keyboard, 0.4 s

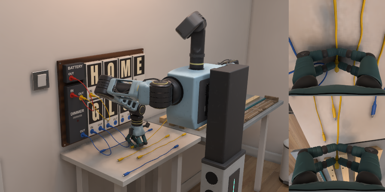R 197 637 1857, 0 100 0, -67 0 74, 0, tips 19 -5 107, 19 6 107, -19 10 106, -19 -10 106. L -33 749 1653, 0 100 0, 69 0 -73, 0, tips 19 4 106, 19 -5 106, -19 -10 106, -19 9 106. Base. Camera 741, 0 27 96, 100 -1 0

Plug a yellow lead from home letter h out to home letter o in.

L> d1 r18 thumb 0 6 6 index 0 -6 9 middle 0 -6 9 ring 0 6 9
